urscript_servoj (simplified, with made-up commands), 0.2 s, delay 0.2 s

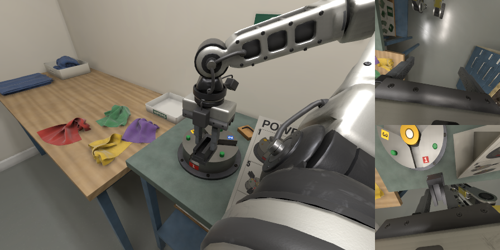R joints 22 121 -25 136 -70 70 114, 259 -366 1064, 0 -1 -100, -100 -9 0, 32. L joints 154 38 -118 95 138 -103 50, 357 188 1307, 0 0 -100, 0 100 0, 110. Torso joints 468. Base. Head -53 36. Camera 93 -70 1358, 49 -65 -58, -79 -61 0
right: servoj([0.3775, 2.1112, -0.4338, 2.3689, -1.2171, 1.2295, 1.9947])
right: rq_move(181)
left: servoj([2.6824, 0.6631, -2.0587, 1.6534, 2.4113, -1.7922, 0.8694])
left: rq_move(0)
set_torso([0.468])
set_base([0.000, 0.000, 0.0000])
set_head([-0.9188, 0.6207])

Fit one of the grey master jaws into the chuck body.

right: servoj([-0.1349, 1.8506, -0.0902, 2.2489, -1.4923, 1.2194, 2.2145])
right: rq_move(205)
left: servoj([2.6825, 0.6654, -2.0591, 1.6550, 2.4113, -1.7920, 0.8696])
set_head([-0.9175, 0.6205])
